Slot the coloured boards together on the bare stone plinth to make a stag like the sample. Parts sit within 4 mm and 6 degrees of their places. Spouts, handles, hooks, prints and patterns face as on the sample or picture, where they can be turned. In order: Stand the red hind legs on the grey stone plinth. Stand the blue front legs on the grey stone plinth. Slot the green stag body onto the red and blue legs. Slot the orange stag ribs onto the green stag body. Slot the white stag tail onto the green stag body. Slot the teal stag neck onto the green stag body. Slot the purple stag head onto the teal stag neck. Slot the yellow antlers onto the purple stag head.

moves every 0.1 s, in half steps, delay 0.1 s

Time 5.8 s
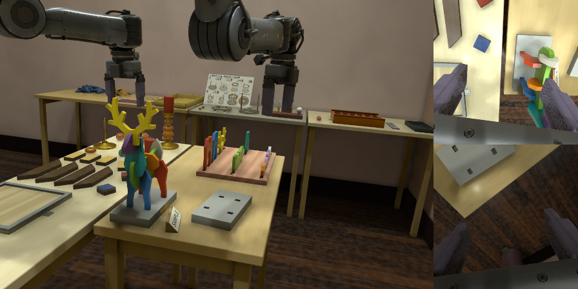C514 R544540494500600500565500576094e501492414 L432544521505600502593496464094e391488449

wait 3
Re512498498
hold
Re513498502
hold
Re516494507
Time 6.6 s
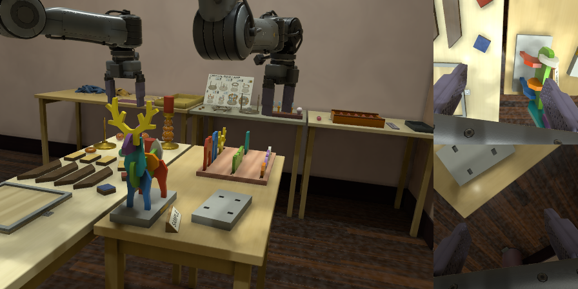C514 R544540494500600501565500576094e503491414 L432545521505600502593496464094e391488449

hold
Re516494511
R500500500500498500460 L498500498
R500498502499484496460e513496506 L488498500
R498496502497466494460 L474496501502502502500
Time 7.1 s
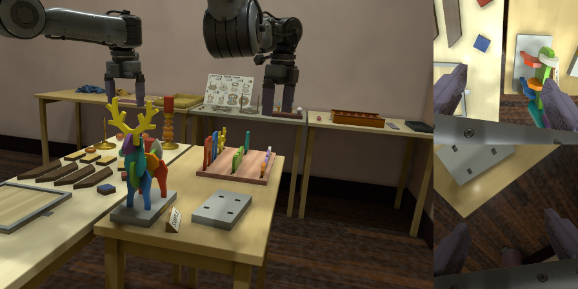C514 R544540494500600501564499577094e506490416 L432544521505600502593496464094e391488449

R497494505494444491500 L456494502504504501500
R495494505492424487460 L443492502504506501500
R493496503488416488465 L435490502504506501500e442516484
R493498503486416488500 L435490502504504501500e445514480
R492500501486418488500 L437490502504504501500
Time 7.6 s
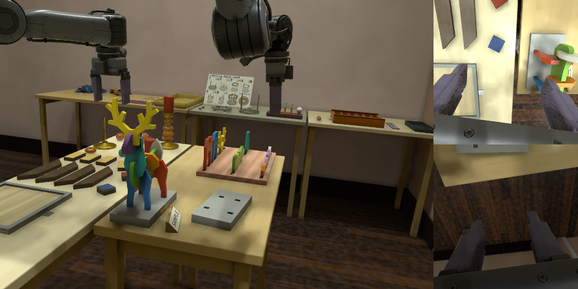C514 R543538495510599497512502599053e510490414 L419542521504600506592498460094e380491447

R492500500484418491500 L437490502504506501500
R491504496480418492500 L437490502504506501500
R491506494478418492500 L437490502504504501500
R490508492476418492500 L437492502504504501500
R490508490474420493500 L435492502506504501500
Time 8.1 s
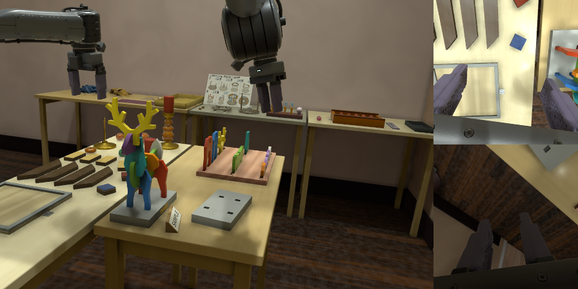C514 R540539495524597493438521576036e514490410 L401540522504599510590501456094e368493442

R487510486470420493500 L436490504506504501500
R489512484468420494500 L437490502504506501500
R490514481469422496500 L438490504504506501500
R490516479467422496500 L437490502504504501500
R490518478463424497500 L437490502504504501500
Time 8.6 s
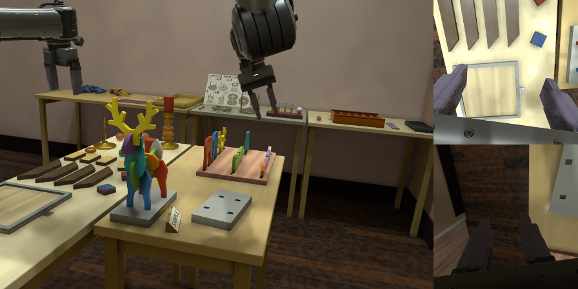C514 R537542491537592490407538503036e519489406 L384537523504599515588504452094e362494436

R491518473461424497500 L435490502504504501500
R492520471461424497500 L437490502506504501500
R492522469459426498500 L437492502506504501500
R494522467457428498500 L438492504504504501500
R495520464455430498500 L438490504504504501500
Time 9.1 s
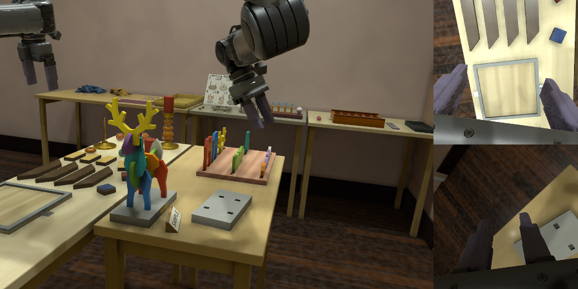C514 R535547483549586488435526428036e523488402 L366534523504598519586507449094e362495431

R498518468461444499500 L449492501504504499500
R498514476471460499500 L465496500502504500500
R498506488486478501500 L482496501
R499502496
R502500500500500500500
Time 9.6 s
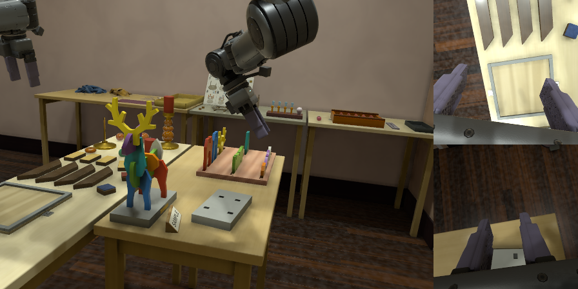C514 R534551476556582487476500403036e525487400 L354532523505597522584508446094e364495431

L500500500
hold
B500497503
B500493509
B500487516
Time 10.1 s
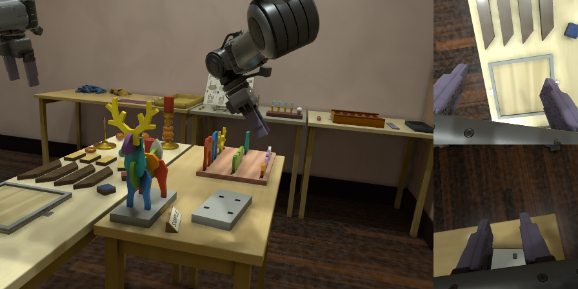C514 R534552476556582487477500403036e525487400 L354532523504598522584508447094e364495430

B500481522
B500475529
B500470535
B500465541
B501460547
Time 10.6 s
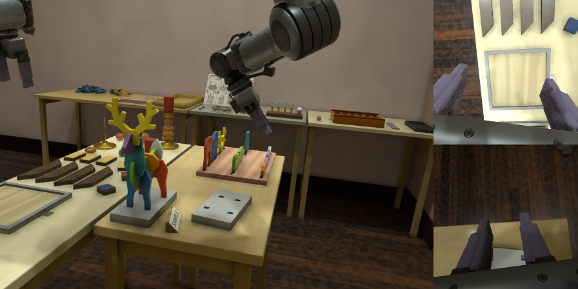C514 R538551485557582493487500401036e536487407 L353532511502598522589508456094e372495422

B501455553
B502451557
B502447562
B502444566
R500500500 B502440570
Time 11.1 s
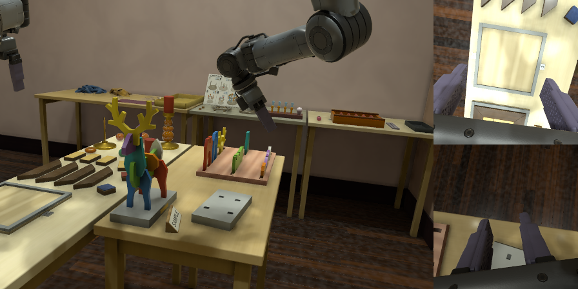C514 R542551503557582506509500400036e556487425 L357532489497597522597508476094e393495406

B503437573
B504435576
B504433579
B504432581
B504431582
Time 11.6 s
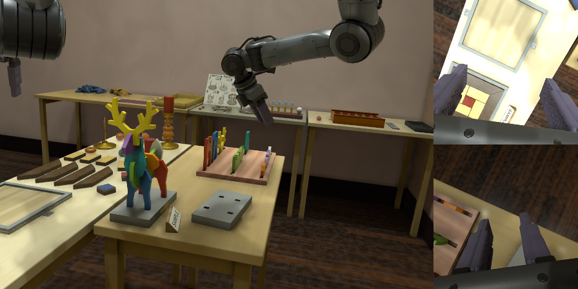C514 R542552528553582522538500407036e578487457 L368532461491597520600508505094e427495392

B504430582
B503430582
B503430582
B504431582
B504432580
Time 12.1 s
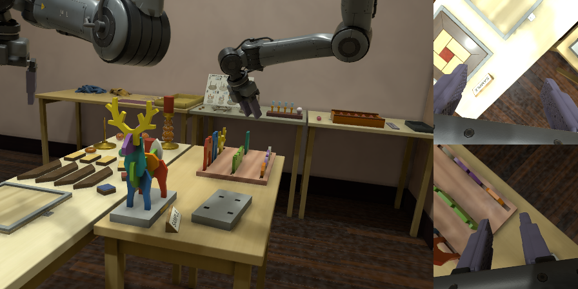C514 R533552554544582537565500424036e589487498 L390532435485597516593508537094e467495389

B503434578
B503436575
B503438572
B503441569
B502445565
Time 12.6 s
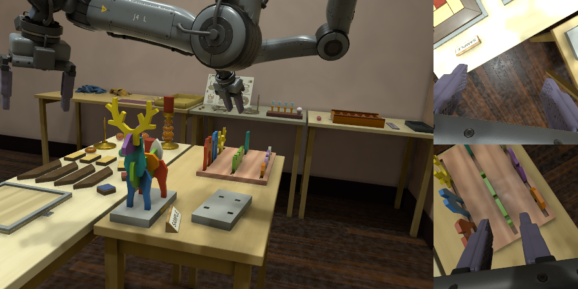C514 R519552574531582548584500446036e588487537 L416532419481597512578508562094e503495397

B502449560
B501453556
B501457551
B501462545
B501467538
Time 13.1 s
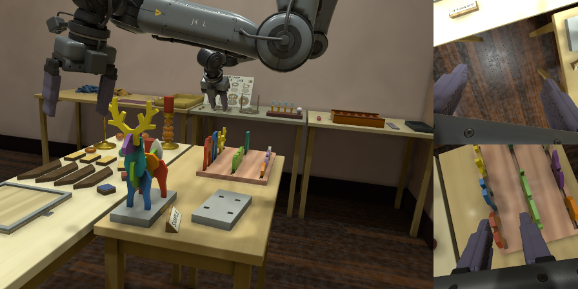C514 R504552586519582554594500466036e579487566 L437532412479597507563508577094e528495410

B500473532
B500478527
B500483520
B500488513
B500494507
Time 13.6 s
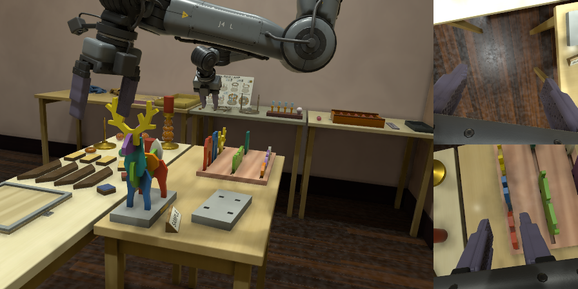C514 R496551591514582556597500476036e572487581 L448532411478597505554508584094e540495419

hold
hold
hold
hold
R500502500 L500502500
R500512500e500512500 L500512500e500512500
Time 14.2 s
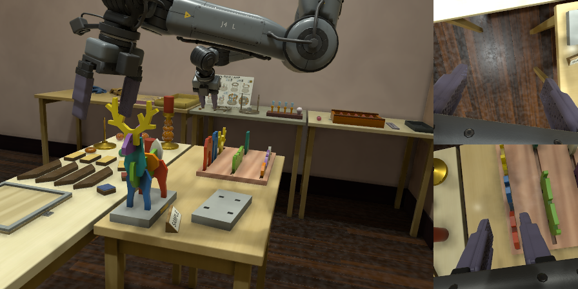C514 R495552591513582556597500477036e571487582 L449532411478598504554508584094e541495420

R500528500e500530500 L500528500e500528498
R500540500e500540500 L500540500e500540500
R500544500e500542500 L500544500e501542504
R500542500e500542500 L500542500e500542502
R500532500e502538500 L500532500e500536492
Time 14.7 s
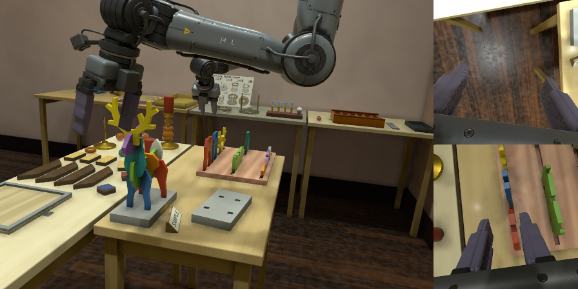C514 R495560591513582556597500477036e571494582 L449540411478598504554508584094e541503421

R500514500e502522500 L500514498e499520492
hold
hold
hold
hold
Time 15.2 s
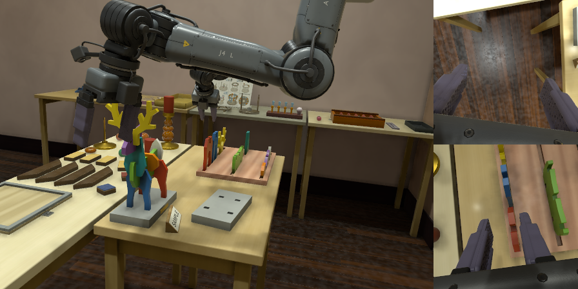C514 R495564591513582556597500477036e572500582 L449545410478598504554508584094e541507420

R500508502
R502518502
R505530503
R505542505502500500500
R505546507
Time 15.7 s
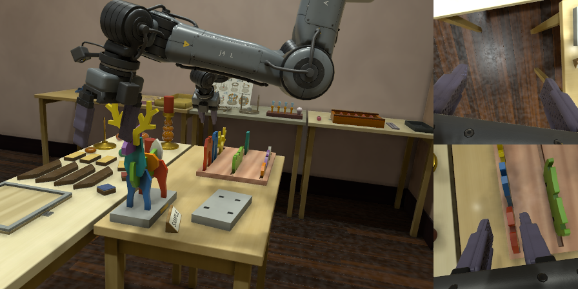C514 R496568591513582556597500477036e571499583 L449545410478598504554508584094e541507420

R505544505502500500500
R505534503
R502522502
R500510502
hold
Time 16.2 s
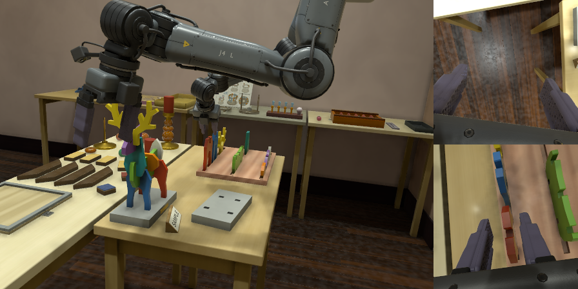C514 R497578592514581557597500477036e567497585 L449545410478598504554508584094e541507420

R500500500
hold
R500502500
R500508500
R500518500
R500532500
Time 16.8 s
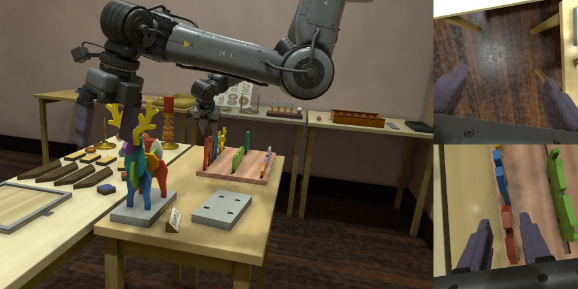C514 R497579593514581557597500477036e567497585 L449545410478598504554508584094e541507420

R500544500
R500548500
R500546500
R500536498
R500526498
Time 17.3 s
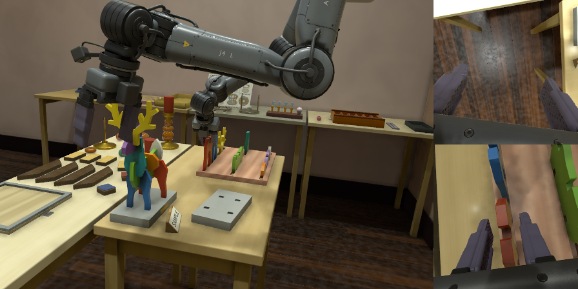C514 R497591593514581557597500477036e561497583 L449545410478598504554508584094e541507420

R500512500
hold
hold
R500500500500502500464
hold
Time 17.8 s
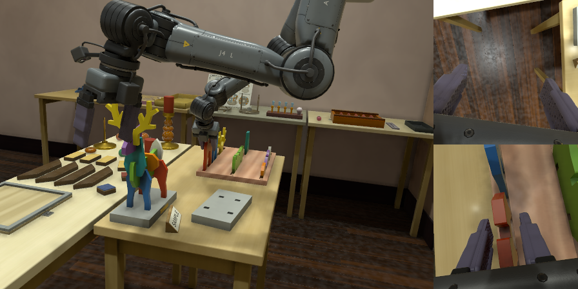C514 R497594593514581557597500477036e559497582 L449545410478598504554508584094e541507420

R500500500500500500500
hold
hold
hold
hold
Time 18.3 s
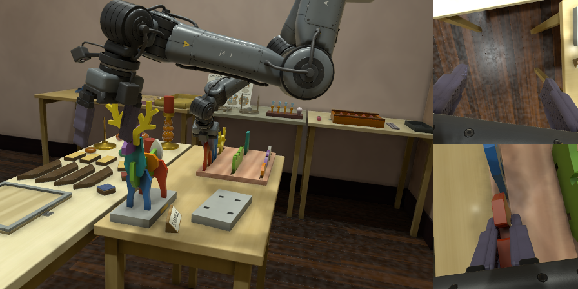C514 R497594593514581557597500476015e559497582 L449545410478598504554508584094e541507420

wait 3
R500492500
R500482500
R500468500
R502454498
R501448486500494498500
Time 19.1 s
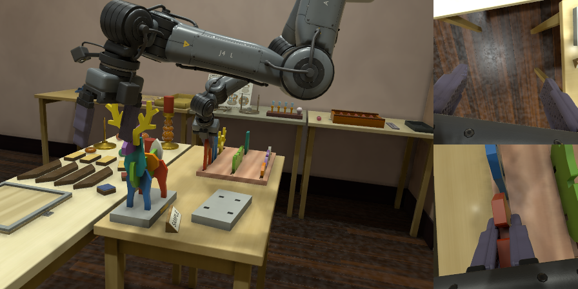C514 R497590592514581557597500476015e561497583 L449545410478598504554508584094e541507420

R502454469500488498500
R504468444499478496500 L500500500
R504482424501470496500
R505494407501466496500
R505500397499462494500
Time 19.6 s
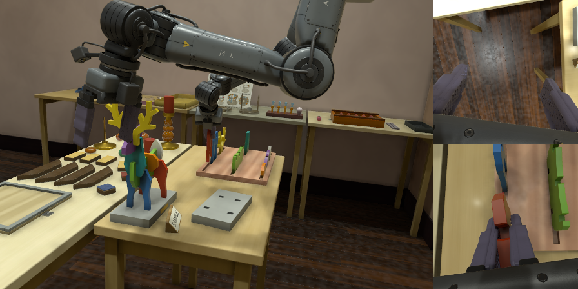C514 R498579581506581559600498492015e566498584 L449545411478598504554508584094e541507420

R506504393499460494500
R506504393501460494500
R506502393501460494500
R506502393501458494500
R505502395501460496500
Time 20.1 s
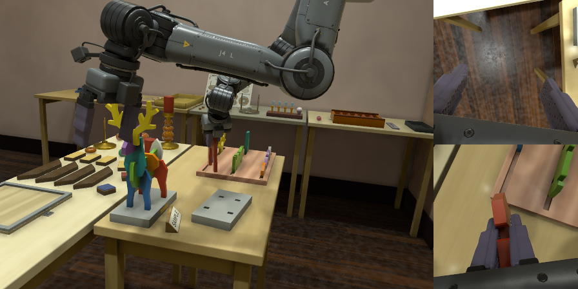C514 R500580551488581558595493530015e559498579 L449545411478598504554508584094e541507420

R504504393501460496500
R506504391503460495500
R506502393503460495500
R506502393503460495500
R506502391503460495500
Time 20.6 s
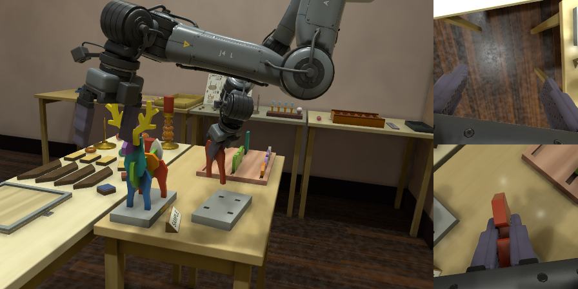C514 R502581522470580552576487564015e548499567 L449545410478598504554508584094e541507420

R508502391503460495500
R506502393504460497500
R506508403504464497500
R505514418504470497500
R505522442502478498500
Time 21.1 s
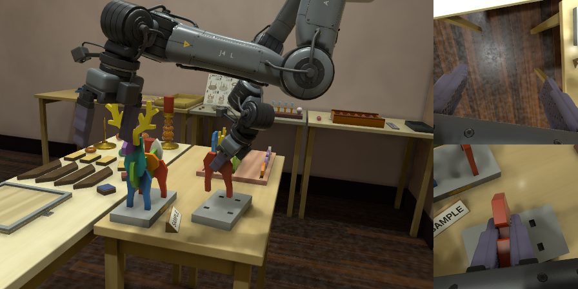C514 R503582492455579541547482587015e539497546 L449545410478598504554508584094e541507420

R503524463500486498500
R501522484500492500500
R501516494500498500500
hold
R500502502
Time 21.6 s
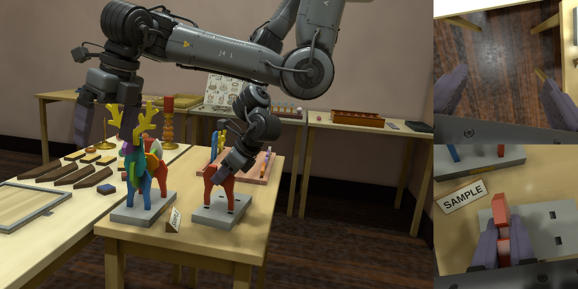C514 R504588483450579536536481591015e536495536 L449545411478598504554508584094e541507420

R500500502
hold
R500500500
R500504502
R501506504
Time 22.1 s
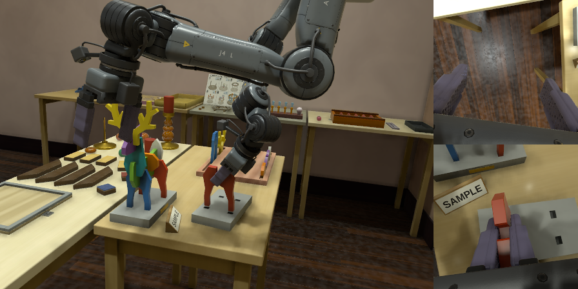C514 R504588483451579536536481591015e536495536 L449545411478598504554508584094e541507420

R500508502
R500508500
R498504500
R496502501
R494502501
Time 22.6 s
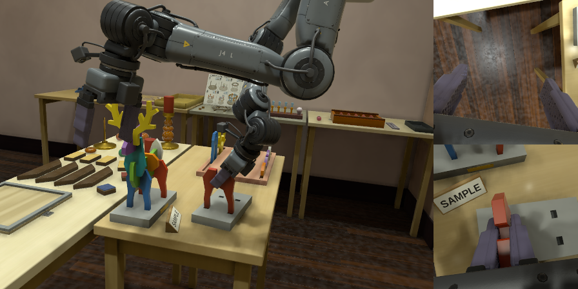C514 R504590484451579536536481591015e536495535 L449545411478598504554508584094e541507420

R494500501
R498500498
R503500495
R503500493498500502500
R501500494496500503500
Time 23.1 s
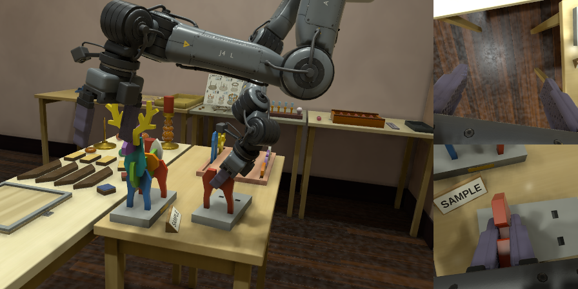C514 R504590483451579536536481591015e536495535 L449545411478598504554508584094e541507420

R500500498492500501500
R500500502489500504500
R501500504487500505500
R501502506489500504500
R501502506491500504500
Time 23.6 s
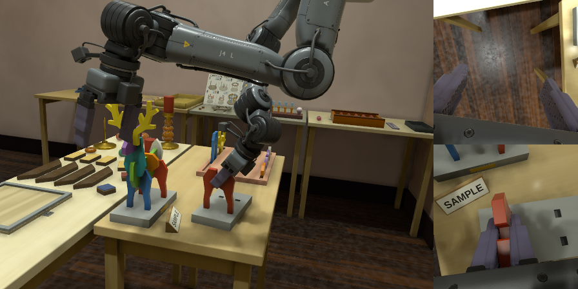C514 R504590484449580530536488592015e534494538 L449545411478598504554508584094e541507420

R503502506491500504500
R503502506491500504500
R503504506493500503500
R503506507492500501500
R503508506494500501500
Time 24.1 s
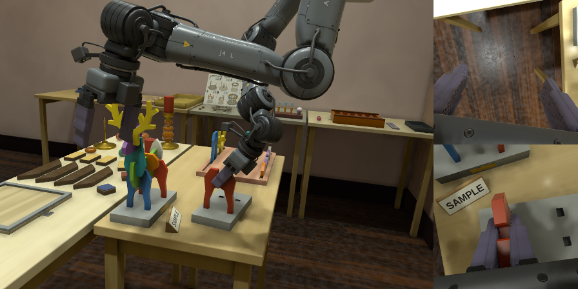C514 R505591486446581524536497593015e531493543 L449545411478598504554508584094e541507420

R501510504
R500510502
hold
R500500502500500500500
hold
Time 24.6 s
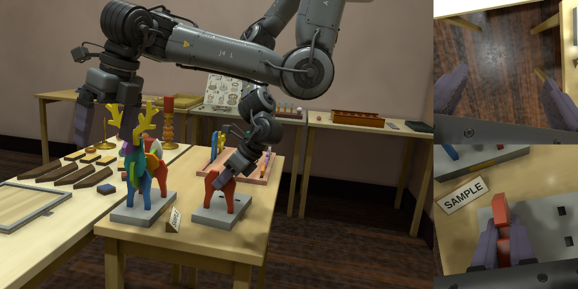C514 R505593487445581522536499593015e531492544 L449545410478598504554508584094e541507420

R500500502
R500500502500500500521
R500500500
hold
R502500498
hold
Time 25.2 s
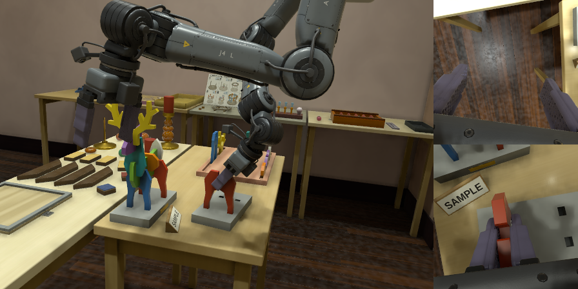C514 R505593487445581521536500593024e530492544 L449545411478598504554508584094e541507420

hold
hold
hold
hold
hold
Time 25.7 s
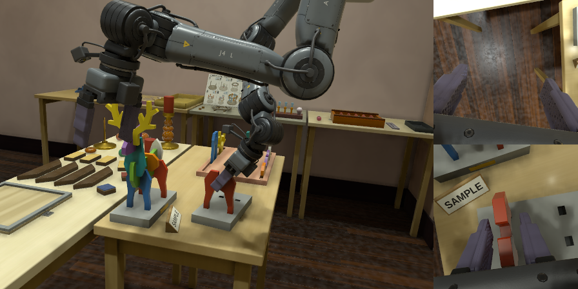C514 R505593487445581522536500593036e531492544 L449545411478598504554508584094e541507420

hold
hold
R500488500
R502474500
R500454500
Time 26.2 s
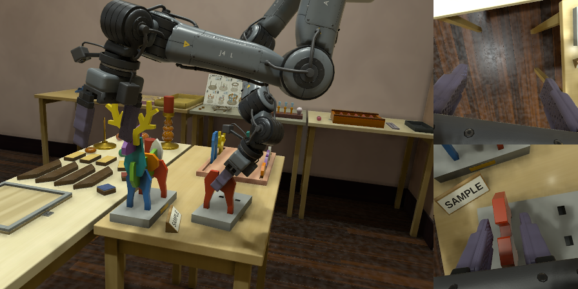C514 R505592487445581521536500593036e530492545 L449545410478598504554508584094e541507420

R500436502
R498424511500504500500
R499426525500508500500
R499444549502514500500
R497464572502522500500
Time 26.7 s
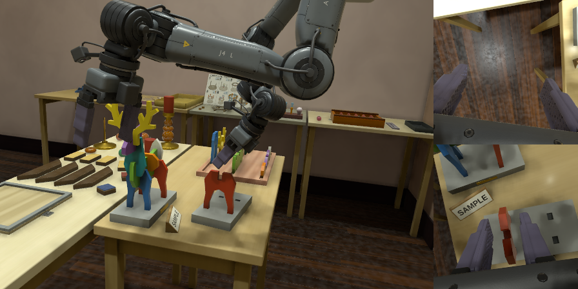C514 R505575489446581523539500592036e533493556 L449545410478598504554508584094e541507420

R497486594500530500500
R498500608500534500500
R497504616500536502500
R499506614500534500500
R499506614500534500500
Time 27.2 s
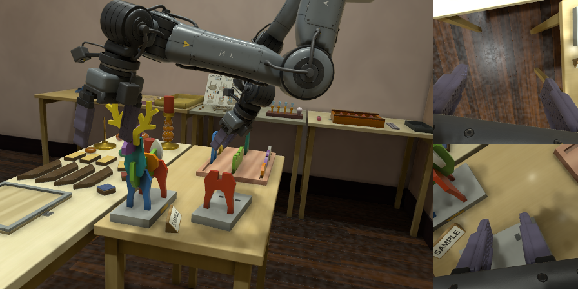C514 R504570515455581537563500578036e544494576 L449545411478598504554508584094e541507420

R499506614500536500500
R499504612500536500500
R499504612502534500500
R499504612500534500500
R499506612500536500500
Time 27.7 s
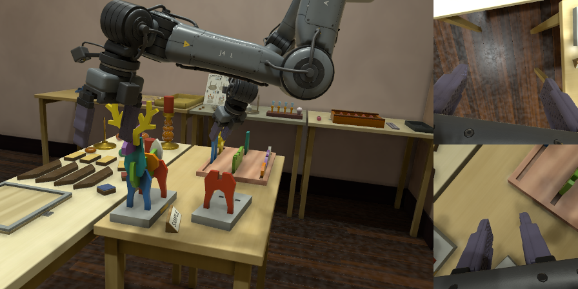C514 R504572547470581549585500553036e558492591 L449545411478598504554508584094e541507420

R499506612500536500500
R500504610500534500500
R500504610500534500500
R500504610500534500500
R498504610500534502500
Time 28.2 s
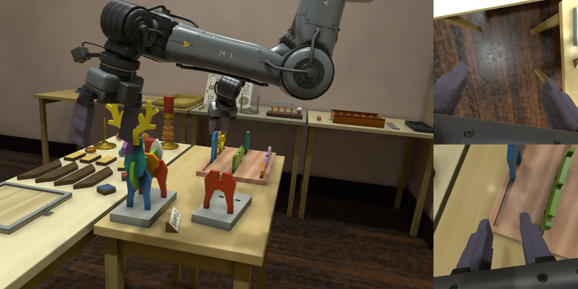C514 R504573578488582556598499521036e573491596 L449545411478598504554508584094e541507420

R498504610500536502500
R498504608500534500500
R501506602500532500500
R500510586500528500500
R500516565500522500500
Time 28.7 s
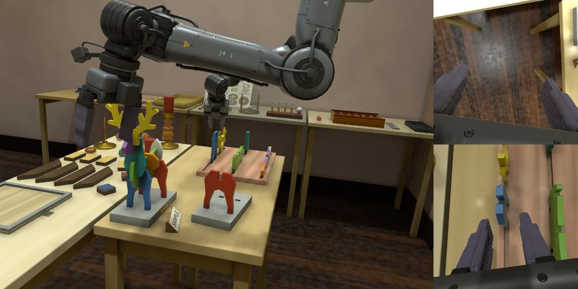C514 R504575608507582557599500488036e578492595 L449545411478598504554508584094e541507420

R498516541502514500500
R498514523502506502500
R500510508500502502500
hold
hold
